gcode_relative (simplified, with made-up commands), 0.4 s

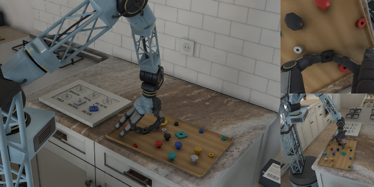R 583 -327 927, -5 6 -100, -57 82 7, 31, tips 0 -29 157, 30 120 162, 0 26 160, -30 122 159. Camera -863 -718 1913, 85 25 -47, 29 -96 2

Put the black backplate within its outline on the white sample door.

G91 G1 X0.1 Y-0.2 Z8.2 A0.0 B0.0 C0.0 S15.4
M100 (thumb) 0.0 1.7 -0.1
M100 (index) 0.0 -7.6 5.8
M100 (ring) 0.0 -7.6 5.6
